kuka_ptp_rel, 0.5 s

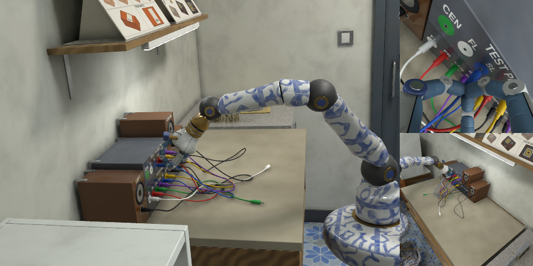R joints -38 32 -28 72 13 38 73, 712 203 136, 65 10 -75, 40 -89 23, 1, tips 0 -10 132, 6 3 130, -7 6 133. Torso joints 380. Base. Camera 77 1474 687, 35 -89 -30, -93 -34 -8

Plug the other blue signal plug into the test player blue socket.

PTP_REL {A1 0.25, A2 0.47, A3 0.08, A4 -0.93, A5 0.12, A6 0.47, A7 0.03}
GRIP(6.4)
SET_thumb({thumb_x 0.0, thumb_y 8.2, thumb_z -7.4})
SET_index({index_x -8.9, index_y -5.1, index_z -10.3})
SET_middle({middle_x 9.3, middle_y -5.5, middle_z -11.5})
